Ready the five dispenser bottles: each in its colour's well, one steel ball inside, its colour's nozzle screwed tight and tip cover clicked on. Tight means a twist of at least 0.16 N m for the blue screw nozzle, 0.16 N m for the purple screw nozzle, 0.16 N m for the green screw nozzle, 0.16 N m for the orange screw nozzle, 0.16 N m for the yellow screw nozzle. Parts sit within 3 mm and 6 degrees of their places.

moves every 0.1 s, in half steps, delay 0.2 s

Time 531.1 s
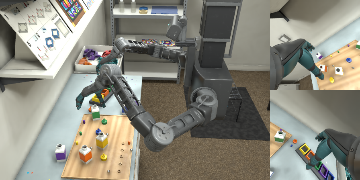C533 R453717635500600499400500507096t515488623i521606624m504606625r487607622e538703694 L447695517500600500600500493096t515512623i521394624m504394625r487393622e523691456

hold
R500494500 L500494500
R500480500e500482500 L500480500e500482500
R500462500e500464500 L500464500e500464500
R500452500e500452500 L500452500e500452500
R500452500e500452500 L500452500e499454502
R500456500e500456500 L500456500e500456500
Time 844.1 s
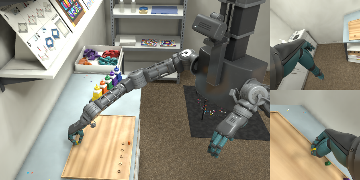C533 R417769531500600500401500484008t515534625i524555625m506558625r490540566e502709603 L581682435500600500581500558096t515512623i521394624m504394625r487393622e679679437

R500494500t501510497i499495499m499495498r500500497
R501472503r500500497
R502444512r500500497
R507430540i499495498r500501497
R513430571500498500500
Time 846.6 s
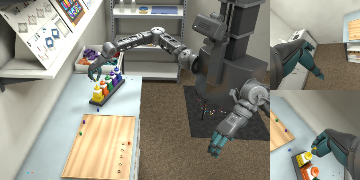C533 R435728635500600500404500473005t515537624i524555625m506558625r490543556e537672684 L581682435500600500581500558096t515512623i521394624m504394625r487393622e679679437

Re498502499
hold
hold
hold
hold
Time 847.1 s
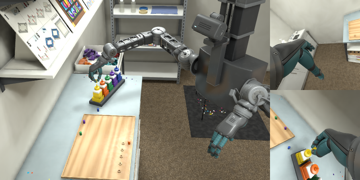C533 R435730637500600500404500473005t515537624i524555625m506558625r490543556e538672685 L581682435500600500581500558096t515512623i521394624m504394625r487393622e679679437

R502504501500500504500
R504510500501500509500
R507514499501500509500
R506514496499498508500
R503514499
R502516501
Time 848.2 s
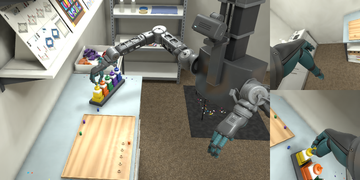C533 R436736636493600499404493472005t515537624i524555625m506558625r490543556e540670686 L581682435500600500581500558096t515512623i521394624m504394625r487393622e679679437

hold
R502504501
hold
Rt501506499i499497499m500496499
Rt500502500i500499500m500499500
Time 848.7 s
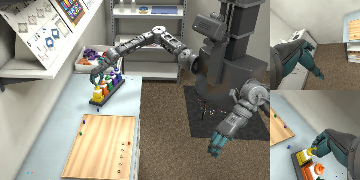C533 R435737636493600499404493472005t515537624i524555625m506558625r490544555e540671686 L581682435500600500581500558096t515512623i521394624m504394625r487393622e679679437

R502500501t500499500i500501500m500501500
Rt500497500i500503500m500503500
R503496499t500495500i500505500m500505500
R501472498t500490500i501513500m500510500r500498504
R504446491502498501500t500492500i500512500m500510500r500499505
R517444464502488501500i499507500m500505500r500499505
R533460432501478498500m501500500r500499506
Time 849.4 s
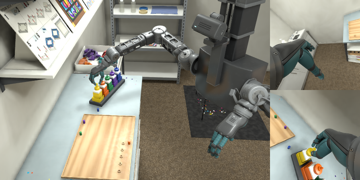C533 R436734636493600500404493472022t515529624i525564625m506567625r490542557e541670686 L581682435500600500581500558096t515512623i521394624m504394625r487393622e679679437

R544488410501470498500
R548512401503468497500r500499504
R549526399503468497500
R547528398501468498500
R548530401501466498500
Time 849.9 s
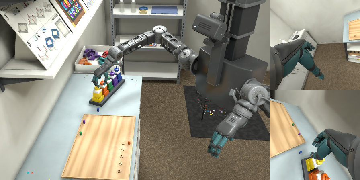C533 R446729617494600501413495451028t515526624i523569625m507569625r490541565e540670686 L581682435500600500581500558096t515512623i521394624m504394625r487393622e678679437

R548530401501466498500
R548530401501468498500
R548530401501468498500
R548530401501466498500
R548530401502466496500
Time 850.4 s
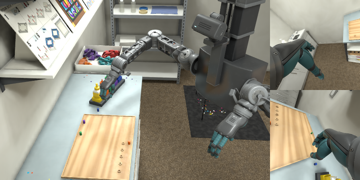C533 R459737591495600500431497428028t515526624i523569625m507569625r490541566e532676681 L581682435500600500581500558096t515512623i521394624m504394625r487393622e678679437

R548528401501468498500
R548528401501468498500
R548530401501468498500e451544447
R548530401501468498500e451542440
R547528400499468497500e456548436
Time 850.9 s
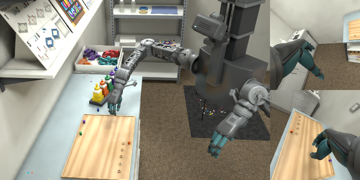C533 R473744566497600501455499411028t515526624i523569625m507569625r490541566e521687672 L581682435500600500581500558096t515512623i521394624m504394625r487393622e678679437

R548530403499468497500e460552431
R548532403501468498500e462548425
R545534408501468498500
R534538430500476500500
R522540457500486500500
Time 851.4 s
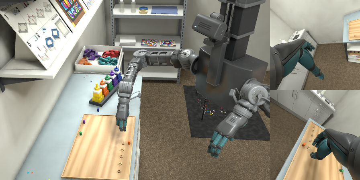C533 R485752540499600501482501402028t515526624i523569625m507569625r490541566e510699654 L581682435500600500581500558096t515512623i521394624m504394625r487393622e678679437

R510528482
R503512493498498499500
hold
hold
hold
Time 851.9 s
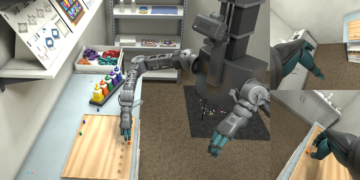C533 R490759532500600500492500400028t515526624i523569625m507569625r490541566e507706645 L581682435500600500581500558096t515512623i521394624m504394625r487393622e679679437

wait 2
R506522502
R511542505
R510552502
R504544500t500504500i500496500m500496500
R500528500500500500500
R499514502i500496500m500496500
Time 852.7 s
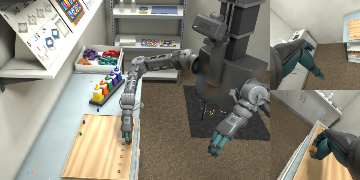C533 R491766533500600500492500400028t515526624i523569625m507569625r490541566e508708645 L581682435500600500581500558096t515512623i521394624m504394625r487393622e679679437

Rt500503500i500496500m500496500
Ri500496500m500496500
Rt500503500i500496500m500496500
Rt500503500i500495500m500496500
Rt500503500i500495500m500496500
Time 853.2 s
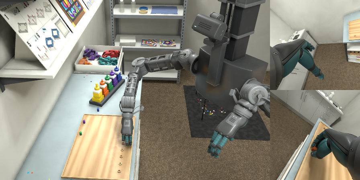C533 R491770533500600500492500400017t515531624i523562625m507562625r490541566e508709645 L581682435500600500581500558096t515512623i521394624m504394625r487393622e679679437

Rt500503500i500495500m500496500
Rt500503500i500495500m500496500
Rt500499500i500499500m500498500
Rt500504499i500498499m499499499
Rt501509497i499497498m499498498r500500498
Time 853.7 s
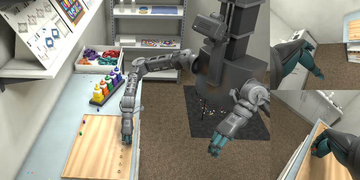C533 R491770533500600500492500400008t515533624i524556626m507557625r490541566e508709645 L581682435500600500581500558096t515512623i521394624m504394625r487393622e679679437

R500496500t502513496i499495498m499496498r500500497
R500472500t502511497
R498444504i499494498r500500497
R488426528500504500500t500508498m500495498r500500497
R478426556500510500500m500494497
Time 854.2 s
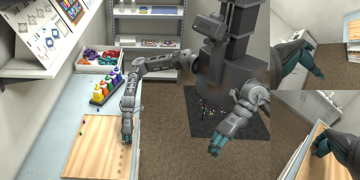C533 R491768533500600500492500400005t515536623i524555625m506557625r490541563e508709645 L581682435500600500581500558096t515512623i521394624m504394625r487393622e679679437

R469442584500516500500t500509497r500501497
R462460599501518498500
R460470605501518498500
R460468605500518500500m500495498r500501498
R460470605500518500500
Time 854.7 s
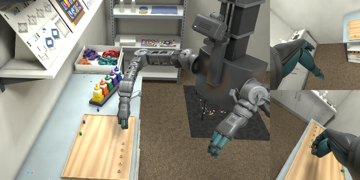C533 R485752548500600500482500402004t515536624i524554625m506556624r490541559e512698659 L581682435500600500581500558096t515512623i521394624m504394625r487393622e679679437

R460470605500518500500
R459470607500520500500
R459468607500520500500
R457468606501518498500
R458468604501518498500e550460532
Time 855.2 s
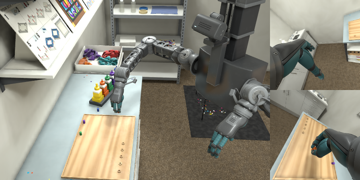C533 R474744575500600500466500406004t515536624i524554625m506556625r490542557e525683676 L581682435500600500581500558096t515512623i521394624m504394625r487393622e679679437

R458468604500518500500e550470530
R462470606500520500500
R459470607500520500500
R459470607503518499500
R460468605503518499500
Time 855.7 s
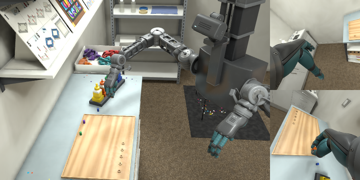C533 R463735603500600499451500413004t515536624i524554625m506556625r490542557e538672685 L581682435500600500581500558096t515512623i521394624m504394625r487393622e679679437

R460470605500520500500
R459476607500520500500
R459480608500518500500
R459486608502518501500
R461496603502518501500
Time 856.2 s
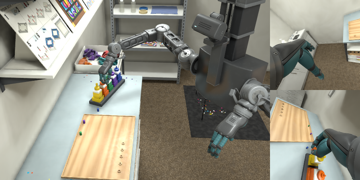C533 R452728630501600500436500423004t515536624i524554625m506556625r490542557e546668688 L581682435500600500581500558096t515512623i521394624m504394625r487393622e679679437

R471514579500516500500
R482528549500510500500
R491524522
R494510508
hold
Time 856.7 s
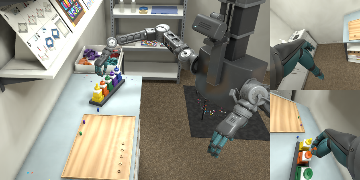C533 R443729652501600500426500432004t515536624i524554625m506556625r490542557e546669688 L581682435500600500581500558096t515512623i521394624m504394625r487393622e679679437

R500500500
hold
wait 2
R502508501498502504500
R503516499495502507500
R503520499495500507500
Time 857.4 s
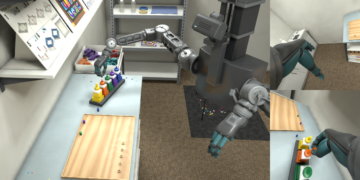C533 R442730653500600500426500433004t515536624i524554625m506556625r490542557e545669688 L581682435500600500581500558096t515512623i521394624m504394625r487393622e679679437

R501518498
R500516500498500504500
R500516500499500502500
R500516500
R500516500
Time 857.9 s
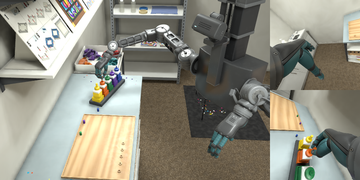C533 R442734653496600497426495433004t515536624i524554625m506556625r490542557e547670689 L581682435500600500581500558096t515512623i521394624m504394625r487393622e679679437

R500516500
R500514500
R501510498
hold
hold
